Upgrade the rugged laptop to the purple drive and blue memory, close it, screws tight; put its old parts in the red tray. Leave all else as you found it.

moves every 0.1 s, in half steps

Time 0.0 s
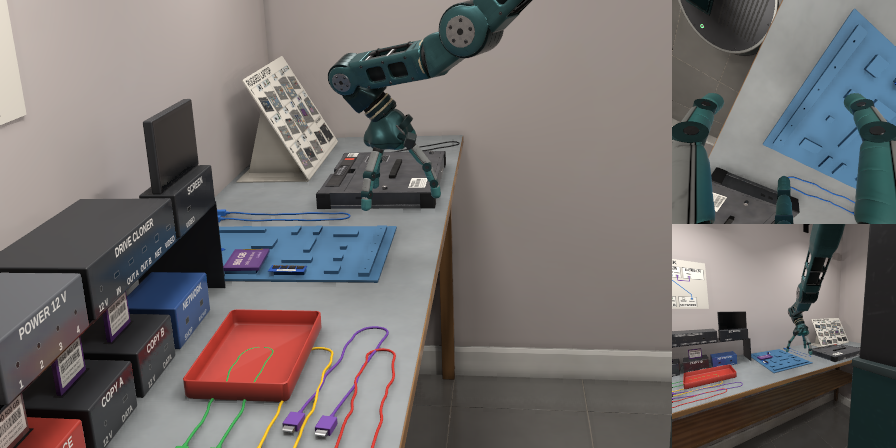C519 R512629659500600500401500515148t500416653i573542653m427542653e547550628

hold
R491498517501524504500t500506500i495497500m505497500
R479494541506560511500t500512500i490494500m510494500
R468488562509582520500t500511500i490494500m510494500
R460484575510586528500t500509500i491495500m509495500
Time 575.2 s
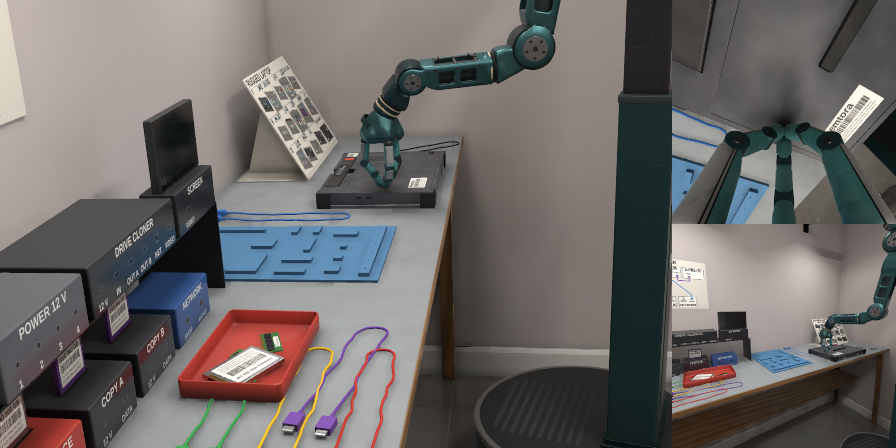C519 R512643730501600499595499468001t500491653i508505653m493504652e594573727

R500504498500584500500
R500504500500598498500
R500504500502606498500
R500504500502608498500
R500504500502606498500i498499499
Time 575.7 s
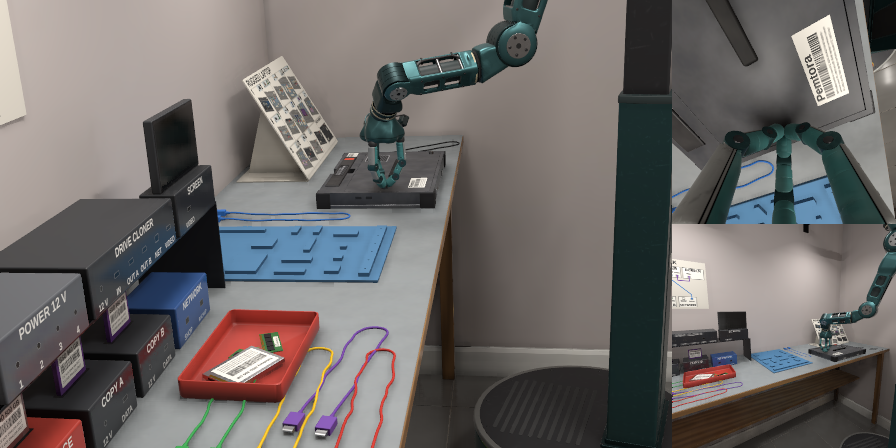C519 R512643730500600499540499408002t500491653i508505653m492504652e583570723

R500504500500608498500
R500504500500608498500t500502499
R500504500500608498500
R500504500500606498500m501499500
R500504500501606496500
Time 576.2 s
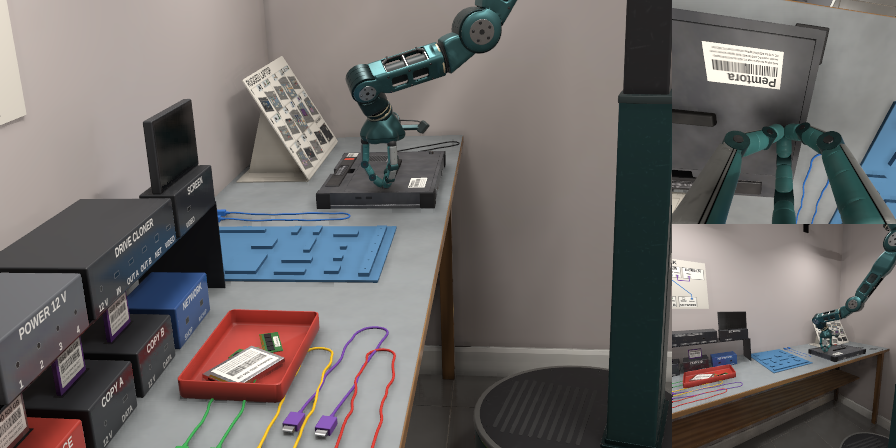C519 R512643730499600500436499423001t500491653i508505653m493504652e564562722

R500504500501608496500i498499499
R500504502500608498500
R502504502498608498500
R502504500498608498500
R502504500500608500500i497498500
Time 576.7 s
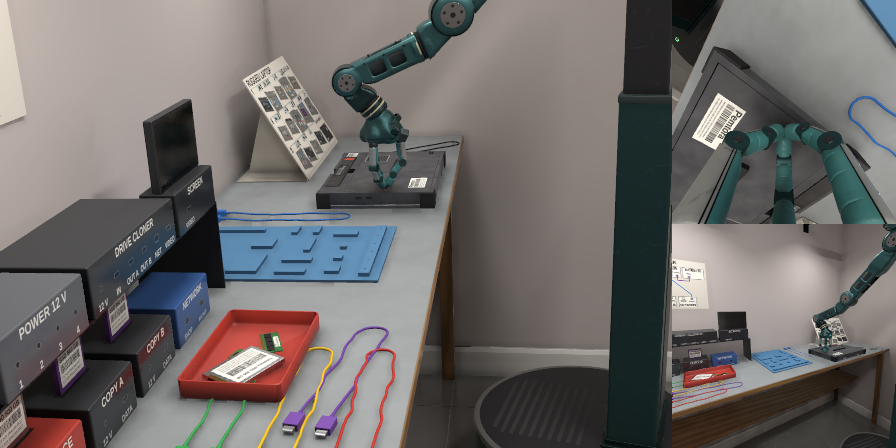C519 R512643730500600500401500513001t500491653i508504652m493504652e551553728

R502504500500606500500
R502504500498606500500i497498499
R502504500498608500500t500503499
R502504500498608500500
R502504500498608500500m502499500
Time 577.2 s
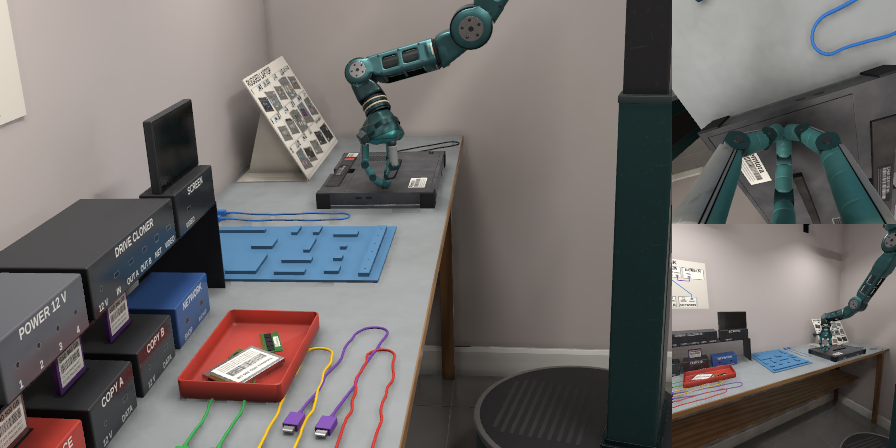C519 R512643730500600500458500591001t500491653i507504653m492504653e563561734

R502504500500608500500
R502504500500606500500
R502506500500606500500t500503498
R502506500500608502500
R502506498500608502500i498499498m502499499
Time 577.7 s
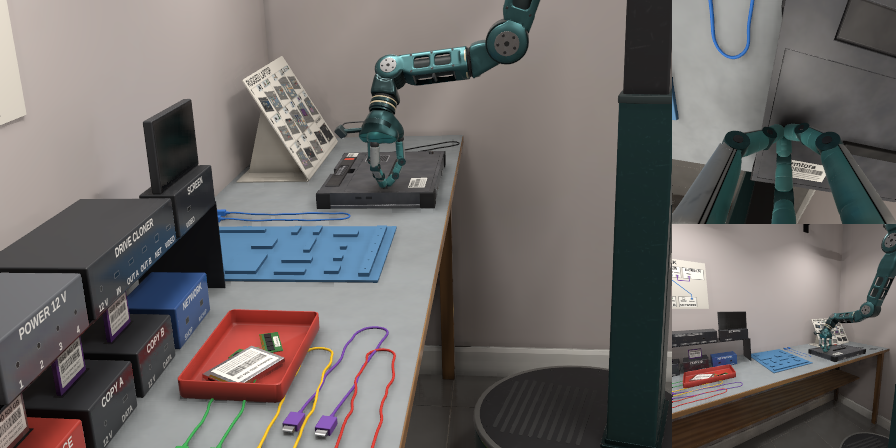C519 R512643730501600500555499584000t500492652i507504653m493504653e582570732

R502506498500606500500
R500504498500602500500
R500504498502594500500i499499500
R500504498502584502500i499500500
R500504500502554502500
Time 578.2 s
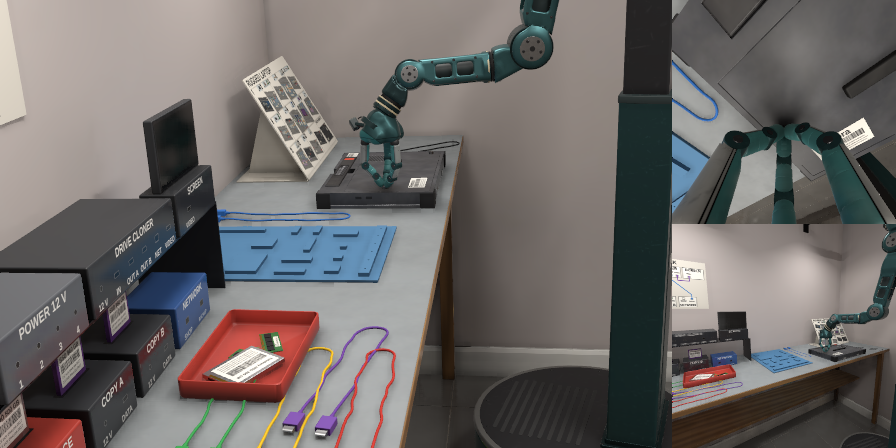C519 R512643730501600500599499514000t500492652i508504653m493504653e593573728

R500504500500520502500m502499499
Rt500503499
hold
hold
R498498500
R500492500500496500500
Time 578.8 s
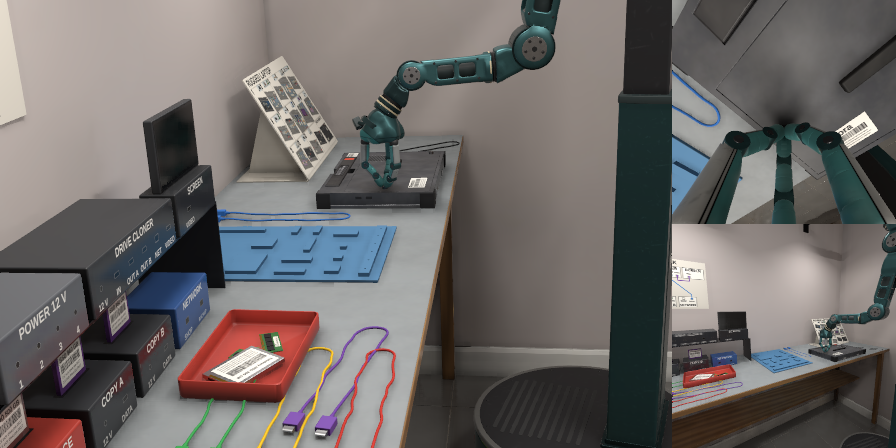C519 R512643730500600499600500510000t500492652i508504653m493504653e594573728

R500494500500468498500t500501500m501499499
R502498500500436498500t500499500m501500500
R500498500500416500500
R498500502500402502500
R498500502498396502500t500501500
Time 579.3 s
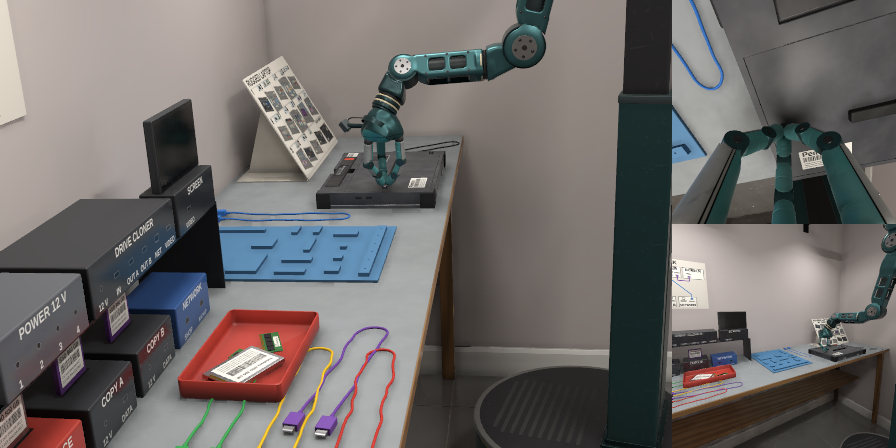C519 R513642730501600500576499565002t500491653i508504653m492504653e589572730

R498498502498394500500
R498498502500394500500
R498500500500394500500
R500500500498394500500
R500500500498394498500
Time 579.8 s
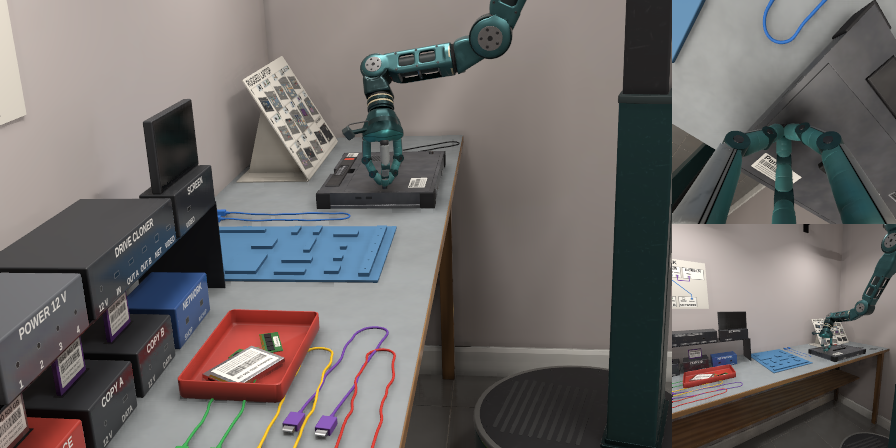C519 R512642730500600500486500599001t500491653i508504653m492504653e572566734

R500500500500394498500
R498498500500394500500
R498498500500394500500
R500500500502394500500
R500500500502394500500
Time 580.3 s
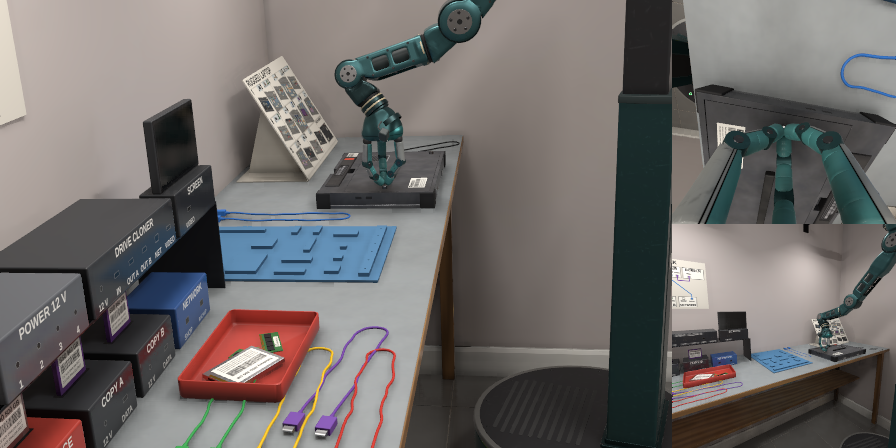C519 R512642730500600499409500541001t500491653i508504653m492504653e556556732

R500498500500394500500
R500498500500394498500
R500500498502396500500
R500500498500394502500
R500502498500394500500
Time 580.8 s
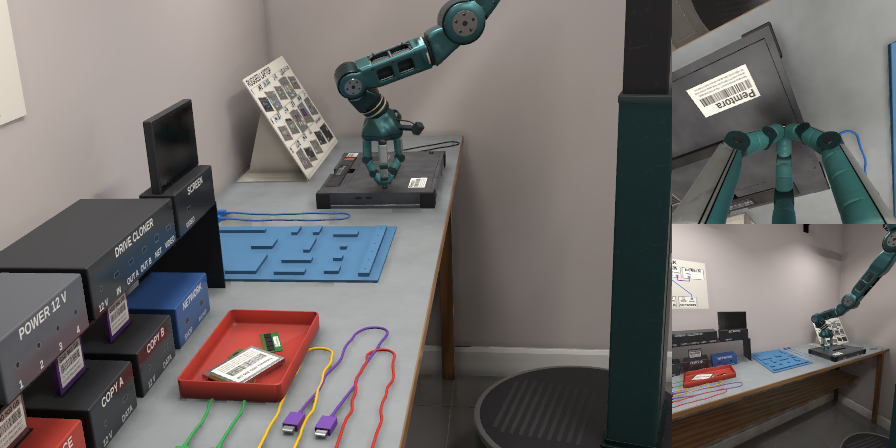C519 R512642730500600499417500445001t500491653i508504653m492504653e558558724

R500500500502394500500
R502500500500394502500
R502502500500396502500
R502502500500396502500
R502500498500394502500
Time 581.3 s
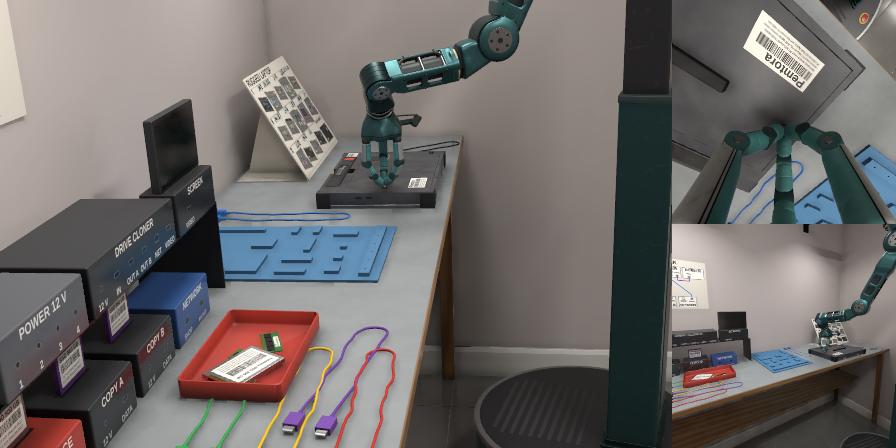C519 R512642730501600499502499400001t500491653i508504653m492504653e575567722

R502500500500394502500
R500500500500394502500
R500502500500394502500
R500502500500398502500
R502500500498408502500
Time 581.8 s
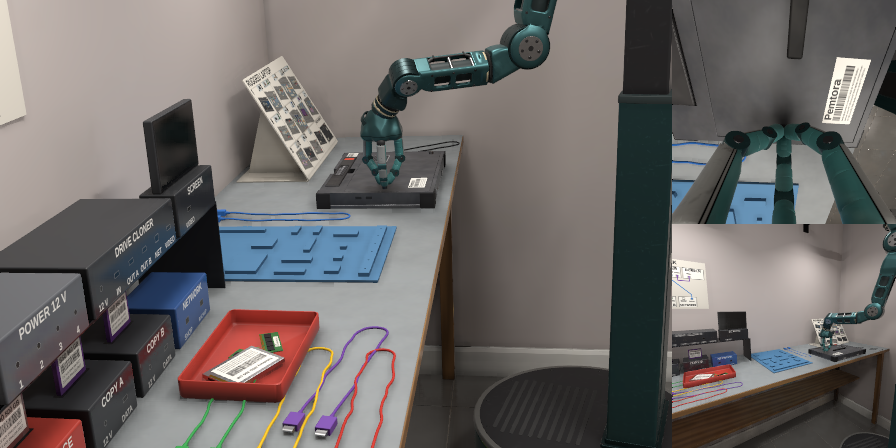C519 R512642730501600500585499448001t500491653i508504653m492504653e591572725

R500500500498418502500
R498500500498448502500
R500500502500480502500
R500500500500496500500
hold
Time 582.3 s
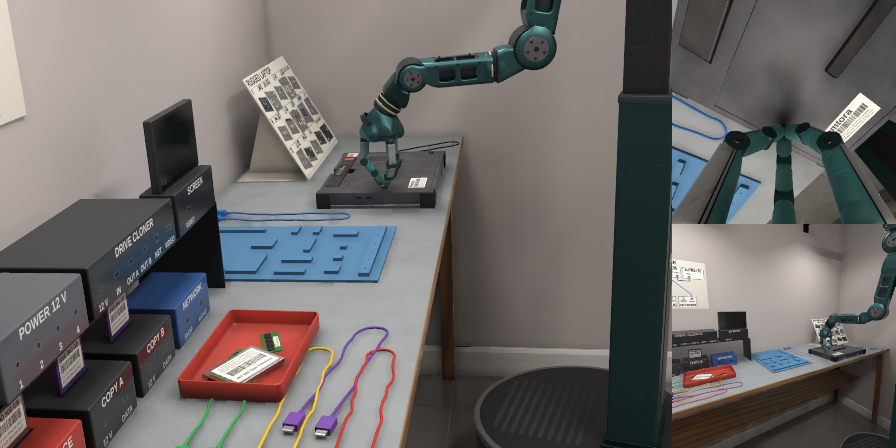C519 R512642730500600500599500486001t500491653i508504653m492504653e594573727

R500500500
R502508500
R502514500500504500500
R500512500500532500500
R502508500500564498500
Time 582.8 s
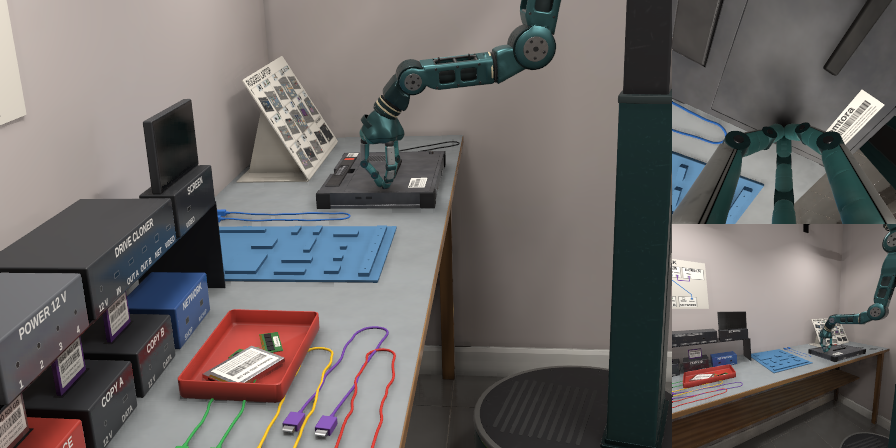C519 R512643730500600500597500476001t500491653i508504653m492504653e594573727

R500508500500582498500m501500499
R500508500500594498500
R500506500502604498500
R500506500502608498500
R500506500502608498500t500501499
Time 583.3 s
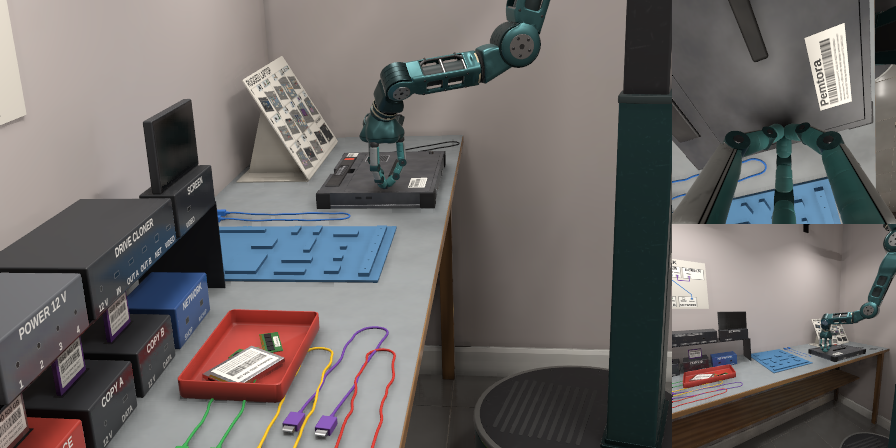C519 R512643730500600499542499409001t500491653i508504652m492504652e583570723

R500506500502608498500
R500506500500608498500
R500506502500608498500m501499500
R500506502500608498500
R500506500500608498500t500502500
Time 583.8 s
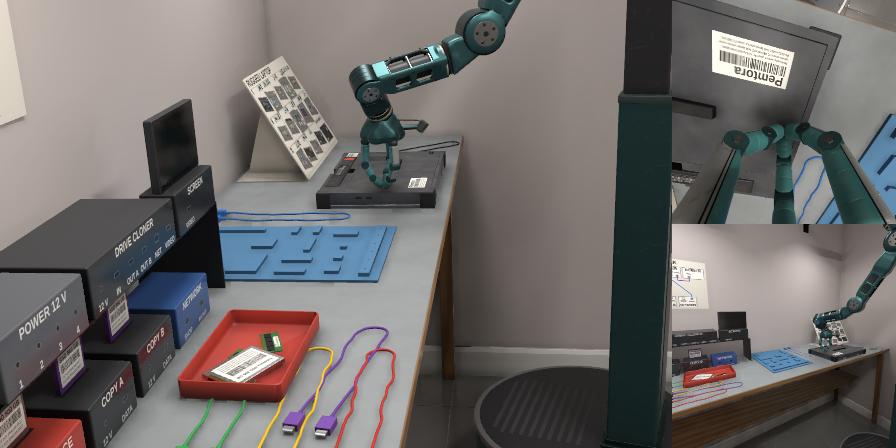C519 R512643730499600499446499416001t500491652i508504652m492504652e564562722

R500506500501606496500
R500506502501606496500i498499500
R500506502500608498500
R502506500498608500500t500502499
R502506500498608500500m502499500
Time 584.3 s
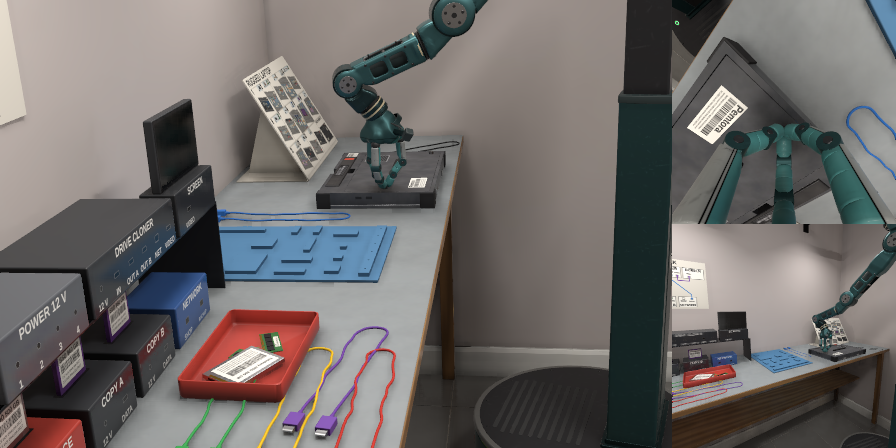C519 R512643730500600500400500501001t500491653i507504653m492504653e552553728

R502506502498608498500
R502506500500608498500
R502506500500608500500
R502506500498606500500m502499499
R502508500498606500500
